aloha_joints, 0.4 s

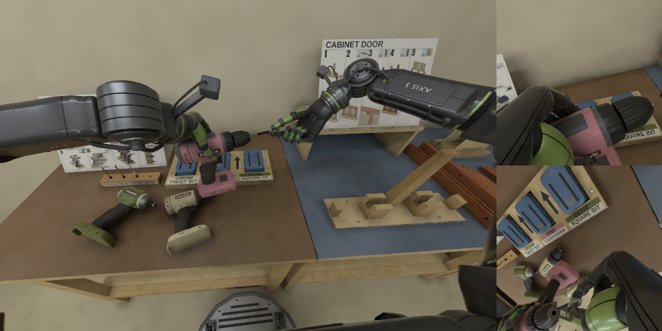R joints 110 52 -105 88 -33 70 -77, 481 -116 281, -21 97 -8, 10 -6 -99, 1, tips 15 35 125, 16 58 126, 7 44 67, -10 42 59, -21 41 54. L joints 105 41 -83 127 -116 82 -73, 446 53 265, 14 -37 -92, -98 -18 -7, 44, tips 14 -15 125, 20 -74 125, 3 -72 125, -13 -70 122, -28 -72 109. Torso joints 369. Base. Camera 105 -8 540, 70 -6 -71, -9 -100 0
[1.833, 0.707, -1.454, 2.224, -2.016, 1.438, -1.275, 0.45, 0.014, -0.015, 0.125, 0.020, -0.074, 0.125, 0.003, -0.072, 0.125, -0.013, -0.070, 0.122, -0.028, -0.072, 0.109, 1.912, 0.899, -1.834, 1.542, -0.577, 1.229, -1.350, 0.01, 0.015, 0.035, 0.125, 0.016, 0.058, 0.126, 0.007, 0.044, 0.067, -0.010, 0.042, 0.059, -0.021, 0.041, 0.054, 0.369, 0.000, 0.000, 0.000]

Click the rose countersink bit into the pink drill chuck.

[1.840, 0.707, -1.448, 2.221, -2.004, 1.443, -1.281, 0.30, 0.016, -0.063, 0.107, 0.020, -0.050, 0.118, 0.004, -0.058, 0.120, -0.012, -0.063, 0.120, -0.027, -0.070, 0.109, 1.922, 0.883, -1.833, 1.575, -0.595, 1.203, -1.316, 0.00, 0.015, 0.043, 0.122, 0.017, 0.051, 0.124, 0.006, 0.044, 0.066, -0.010, 0.041, 0.060, -0.021, 0.041, 0.054, 0.369, 0.000, 0.000, 0.000]
